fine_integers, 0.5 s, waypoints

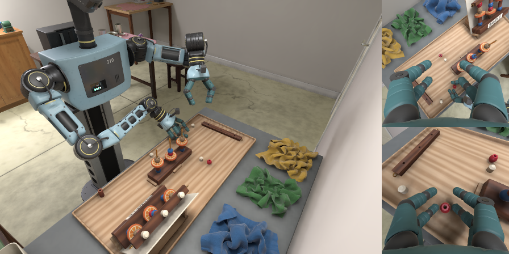R 419 157 36, 63 36 -68, 49 -87 0, 28, tips 19 -23 131, 19 21 130, -19 21 131, -19 -21 131. L 512 141 271, 39 -34 -86, -65 -76 0, 50, tips 19 33 131, 19 -33 131, -19 -34 131, -19 34 131. Base. Camera 910 -486 736, -45 64 -63, 81 59 2
41933,15701,3624,-26206,-6952,-11357,2768,1857,-2263,13102,1857,2125,13050,-1857,2080,13055,-1857,-2119,13066,51213,14087,27126,26848,-9824,7420,5025,1857,3323,13103,1857,-3322,13096,-1857,-3414,13111,-1857,3381,13092,0,0,0

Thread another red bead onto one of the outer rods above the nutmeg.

41889,15715,3221,-26205,-6960,-11360,2004,1857,-1715,13130,1857,1774,13094,-1857,1815,13080,-1857,-1732,13095,51759,13868,26856,26888,-9659,7626,4145,1857,2823,13103,1857,-2822,13096,-1857,-2914,13111,-1857,2881,13092,-14,-34,-2
